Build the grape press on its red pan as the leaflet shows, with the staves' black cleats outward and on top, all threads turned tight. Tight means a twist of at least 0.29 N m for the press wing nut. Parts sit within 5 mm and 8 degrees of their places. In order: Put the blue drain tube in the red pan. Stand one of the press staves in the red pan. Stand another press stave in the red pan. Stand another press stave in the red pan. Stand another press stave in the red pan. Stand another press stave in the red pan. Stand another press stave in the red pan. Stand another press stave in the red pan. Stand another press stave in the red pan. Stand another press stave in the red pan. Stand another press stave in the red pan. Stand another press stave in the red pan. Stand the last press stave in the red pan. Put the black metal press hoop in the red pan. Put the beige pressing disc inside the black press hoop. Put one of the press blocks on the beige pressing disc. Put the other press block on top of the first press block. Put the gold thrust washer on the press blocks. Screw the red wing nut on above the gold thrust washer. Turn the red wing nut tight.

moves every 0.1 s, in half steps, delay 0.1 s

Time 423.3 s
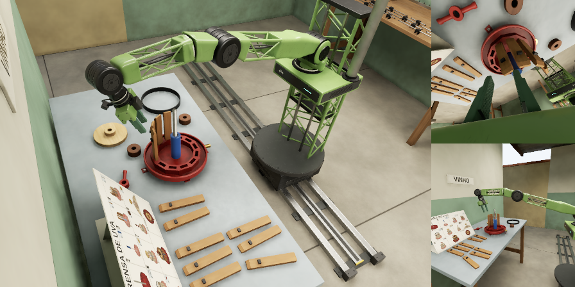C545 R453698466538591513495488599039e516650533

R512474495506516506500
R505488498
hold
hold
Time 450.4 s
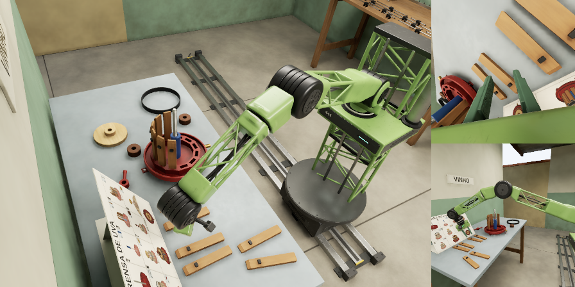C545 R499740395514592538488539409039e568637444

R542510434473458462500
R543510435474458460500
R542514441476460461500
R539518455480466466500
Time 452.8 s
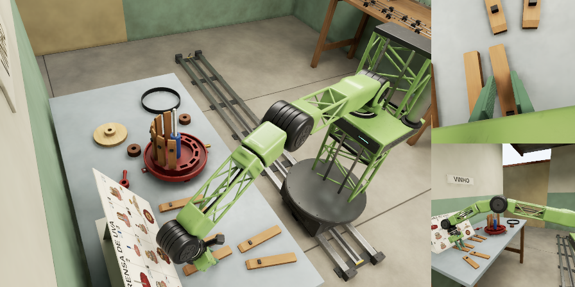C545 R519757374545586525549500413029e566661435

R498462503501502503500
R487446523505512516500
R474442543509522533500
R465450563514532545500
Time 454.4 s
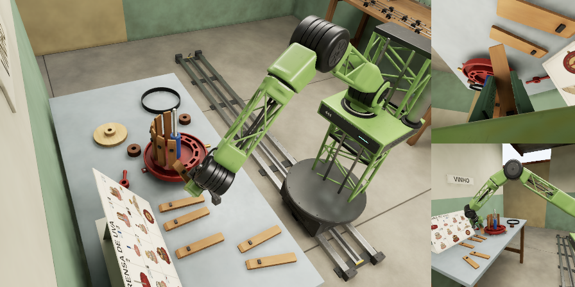C545 R494728432469578554438527426029e579604458

R471472596514536553500
R473484590514532545500
R478498580514526533500
R487510559511516518500
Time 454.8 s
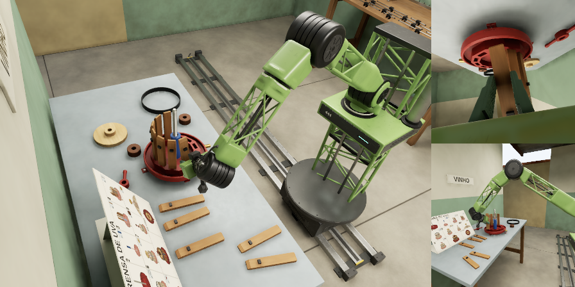C545 R488722452459559570415505447029e576604461

R496514537506508506500
R498508515
R498504503
R500500500
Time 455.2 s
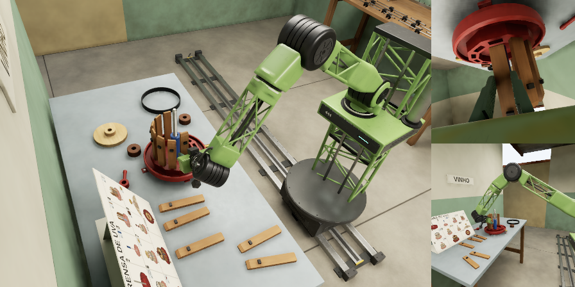C545 R486725461461552576411500454029e572607463

hold
hold
R499504502
R499508506
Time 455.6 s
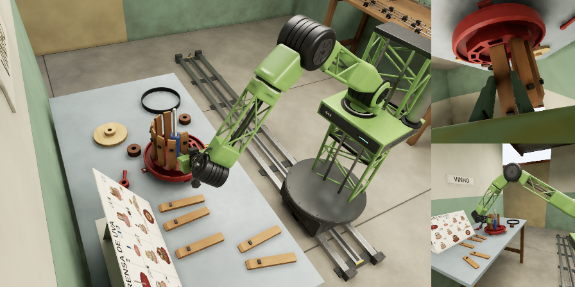C545 R486725462461552576411500454029e572607463

R499510506
R498508503
R499510502
R500512500
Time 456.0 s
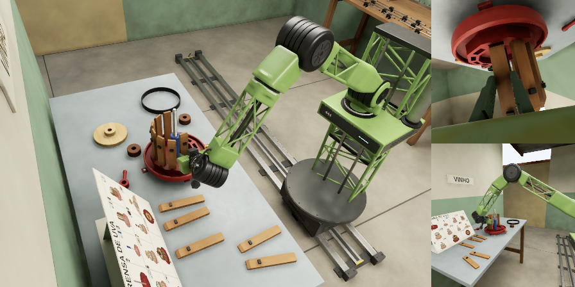C545 R486727462461552576411500454029e571608463

R500510500
R500510500
R500512500
R500512500
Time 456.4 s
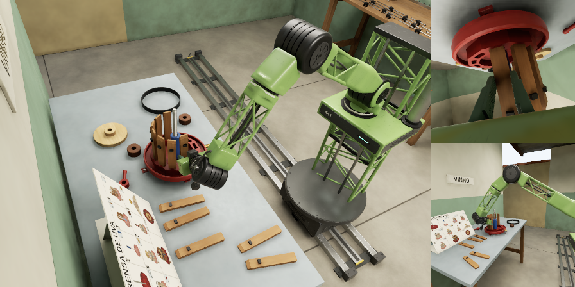C545 R486729463461552576411500454029e571610462

R500512500
R500510500
R500512500
R500512500
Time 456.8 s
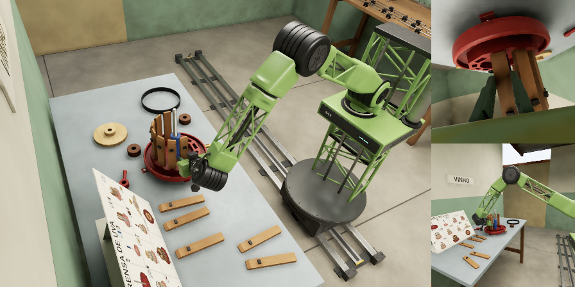C545 R486732463461552576411500454029e570611462

R500512500
R500510500
R500506500
hold
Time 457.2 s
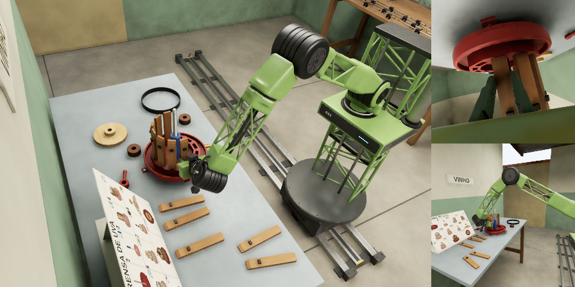C545 R486734463461552576411500454029e569613461

hold
R500500500500500500500
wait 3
R500502500500500500510
R500502500500500500506
R500502500
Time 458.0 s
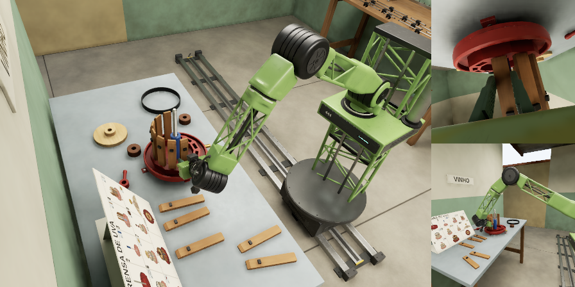C545 R486734463461551576411500454032e569613461

hold
hold
hold
hold
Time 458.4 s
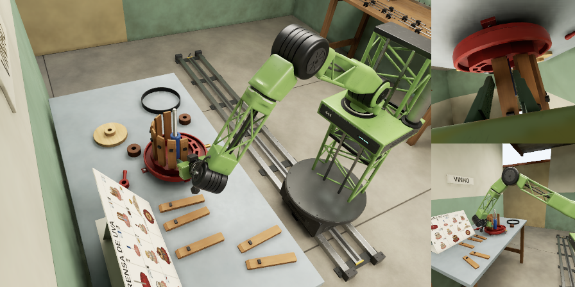C545 R486734463461551576411500454035e569613461

R501498498
R504496493
R508490482
R519486462497498498500
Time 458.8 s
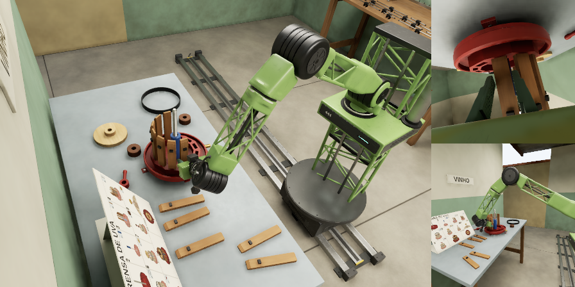C545 R486734462461552576411500454035e569613461

R533482433493494492500
R545486415488486480500
R557504410485478466500
R568514415481476457504
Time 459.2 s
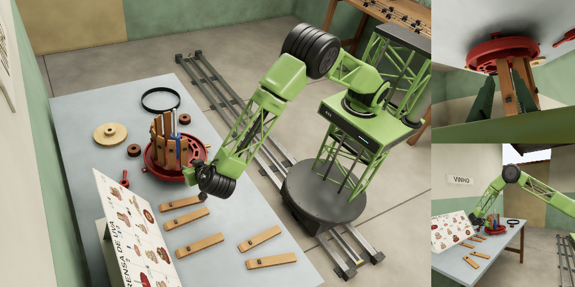C545 R493731449461558571414504449035e576609456

R573518415478474453500
R575518416479474452500
R576516417479474452500
R577520415477474451500
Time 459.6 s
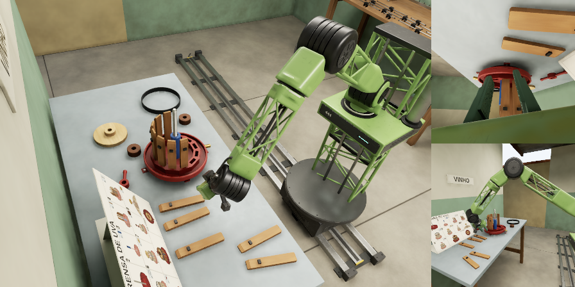C545 R508734430472579555430522432039e584603454

R578518418477472451500
R578518418477472451500
R581516417476472452500
R583516418476472452500
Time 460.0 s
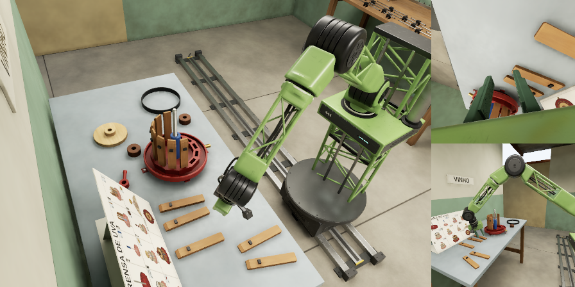C545 R525737412493592538456531416039e588602451

R582514420475472454500
R582516420474474453500
R583514421474472451500
R582512422474472451500
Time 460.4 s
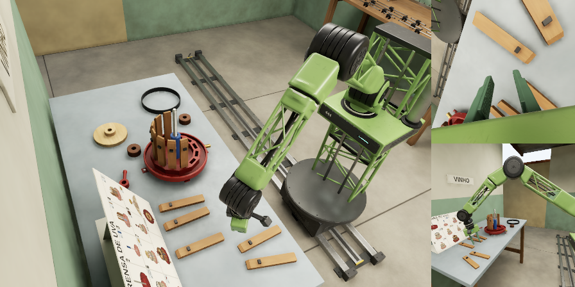C545 R543740394519596522485525404039e589605446

R584512423474472451500
R579512432477474455500
R570518445481478460500
R555522462486484467500
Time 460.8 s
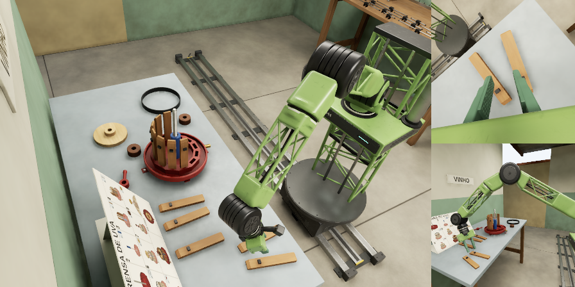C545 R560743378547587513511508401039e589615439

R537524484493492480500
R520518497499498490500
R508508502500500496500
hold
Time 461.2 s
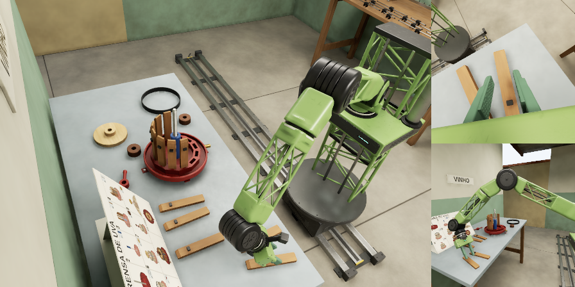C545 R569747373559579512520500402039e588623435

R499500502
hold
hold
hold
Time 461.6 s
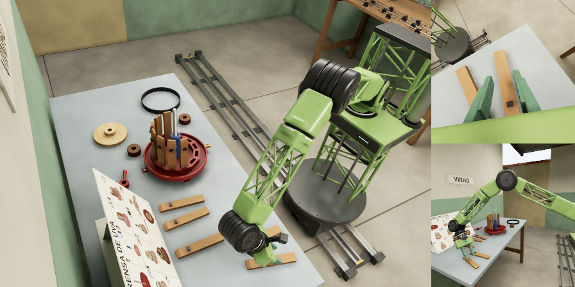C545 R569748373560579512520500402039e587623435

hold
hold
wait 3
R503514502500498500500
R508528502
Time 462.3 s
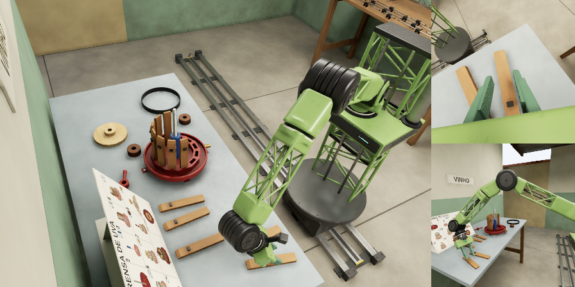C545 R569748373560579512520500402039e587623435

R508534502
R506530501
R506524501
R504516500
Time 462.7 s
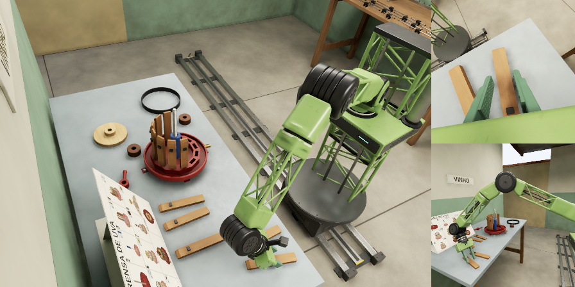C545 R571754374560579512520500402039e587626433

R502508501
R500504500500500500476
hold
hold
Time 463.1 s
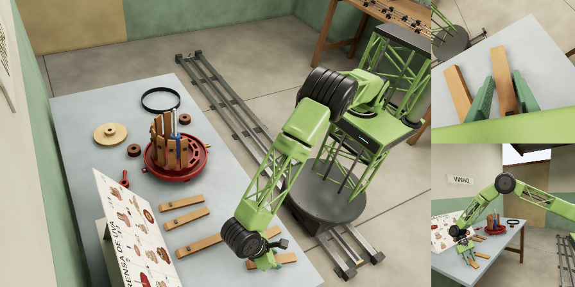C545 R571756374560579512520500402035e587628432

hold
R500496500
R500482500
R497464505499502502500
